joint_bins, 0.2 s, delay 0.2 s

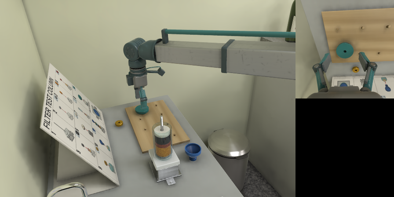R joints -41 86 211 211 0 -86 -49, 713 579 58, 0 0 -100, -100 0 0, 79. Torso joints 654. Camera -158 760 600, 84 -20 -51, -28 -96 -8

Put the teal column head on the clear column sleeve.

128 127 128 128 128 129 128 210 128
